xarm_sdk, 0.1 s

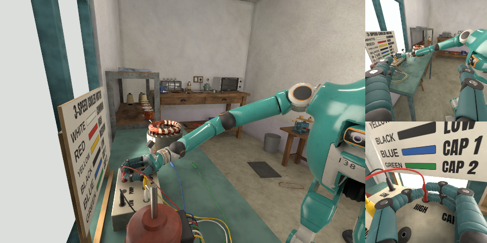R 743 -494 76, 100 5 -8, 5 -100 -3, 3, tips 0 -12 130, 12 7 131, -12 9 131. L 458 124 307, -15 -99 -7, -99 16 -3, 126, tips 0 75 145, 12 -74 147, -12 -74 147. Camera 885 -20 405, -61 -74 -29, -78 63 3
right.set_servo_cartesian([743.2, -494.1, 75.5, -159.2, -84.8, -18.1])
right.set_gripper_position(19)
right.move_thumb(0.0, -12.0, 129.5)
right.move_index(11.5, 6.7, 131.4)
right.move_middle(-11.5, 9.1, 131.4)
left.set_servo_cartesian([458.0, 123.9, 307.5, -155.0, -85.7, -124.0])
left.set_gripper_position(850)
left.move_thumb(0.0, 75.2, 145.4)
left.move_index(11.5, -74.1, 146.5)
left.move_middle(-11.5, -74.1, 146.5)

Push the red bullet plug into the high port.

right.set_servo_cartesian([742.9, -494.4, 63.8, -162.3, -83.8, -15.0])
right.set_gripper_position(0)
right.move_thumb(0.0, 2.5, 119.9)
right.move_index(11.5, -7.1, 123.1)
right.move_middle(-11.5, -4.6, 123.2)
left.set_servo_cartesian([459.7, 122.7, 307.6, -156.3, -85.7, -122.7])
